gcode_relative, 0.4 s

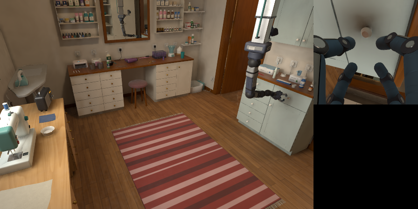R 503 -239 92, 83 -47 -31, -16 -73 67, 47, tips 0 -32 146, 31 0 146, 0 31 146, -31 0 146. Base. Camera -1889 -564 1036, 63 61 -47, 70 -72 0

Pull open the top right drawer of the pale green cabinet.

G91 G1 X5.6 Y-3.0 Z-1.9 A0.0 B0.0 C0.0 S46.7
